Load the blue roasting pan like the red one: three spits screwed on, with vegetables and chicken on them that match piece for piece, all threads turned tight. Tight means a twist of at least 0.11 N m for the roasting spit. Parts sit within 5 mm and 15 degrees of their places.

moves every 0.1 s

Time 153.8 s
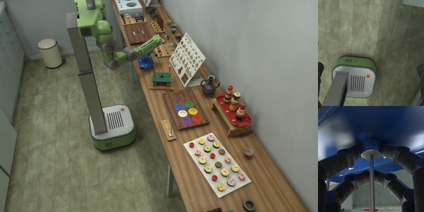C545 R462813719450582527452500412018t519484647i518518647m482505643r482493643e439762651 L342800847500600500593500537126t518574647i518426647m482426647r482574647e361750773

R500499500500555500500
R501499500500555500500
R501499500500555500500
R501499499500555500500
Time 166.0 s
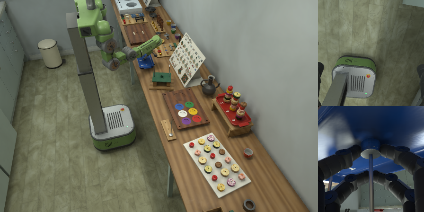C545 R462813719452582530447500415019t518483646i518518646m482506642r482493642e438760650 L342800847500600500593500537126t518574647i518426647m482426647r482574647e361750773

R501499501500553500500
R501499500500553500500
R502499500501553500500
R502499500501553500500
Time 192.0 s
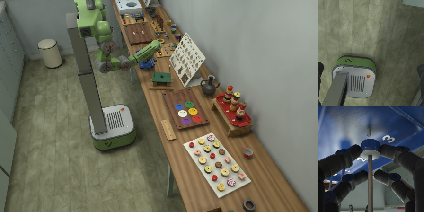C545 R466807699458582539433501426020t518482646i518517646m482511644r482489644e429770633 L342800847500600500593500537126t518574647i518426647m482426647r482574647e361749773

R500485499
R500496498
R499510498t500506498i499494498m500499500
R499510499t500507498i499492497m500498499r500502499
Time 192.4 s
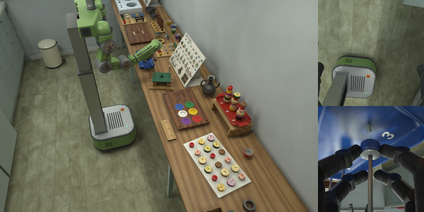C545 R466806699458582539433501426020t518482646i518517646m482511644r482489644e429770633 L342800847500600500593500537126t518574647i518426647m482426647r482574647e361749773

Rt500508497i499490496m500496498r500504498
Rt500504498i499494498m500501500r500499500
Ri499494499
Ri499494498
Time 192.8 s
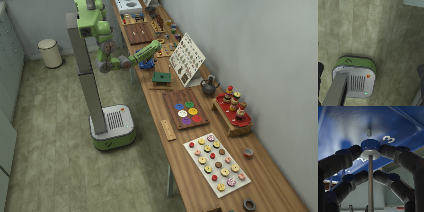C545 R466807699458582539433501426020t518482646i518518646m482510643r482489644e429770633 L342800847500600500593500537126t518574647i518426647m482426647r482574647e361749773

Ri499494498
hold
hold
R500504499500501500500
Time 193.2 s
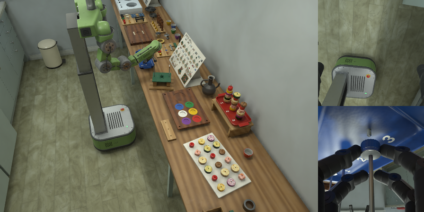C545 R466807699458582539433501426020t518482646i518518646m482511644r482488644e429770633 L342800847500600500593500537126t518574647i518426647m482426647r482574647e361749773

R501509500
R501509500499500501500
R500507499
R500506499
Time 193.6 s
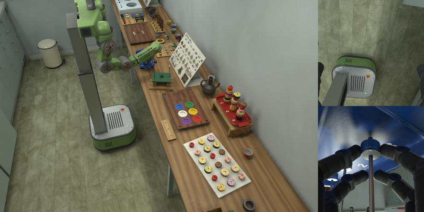C545 R466811699457582538433499426020t518482646i518518646m482511644r482488644e429772634 L342800847500600500593500537126t518574647i518426647m482426647r482574647e361749773

R499507499
hold
Rt500504499i499493498m500499500r500501500
Rt500505499i499491497m500498499r500502499
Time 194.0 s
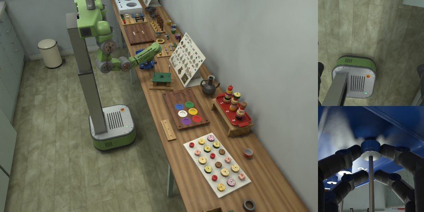C545 R466813699457582538433500426019t518483646i518518646m482511644r482489644e429773634 L342800847500600500593500537126t518574647i518426647m482426647r482574647e361749773

Rt500507499i499489497m500496499r500504499
R500501499500502500500t500508498i499487496m500494498r500506498
R500501499500512500500t500509497i499485495m500494498r500506498
R500501499500524500500i499484494m500495498r500505498
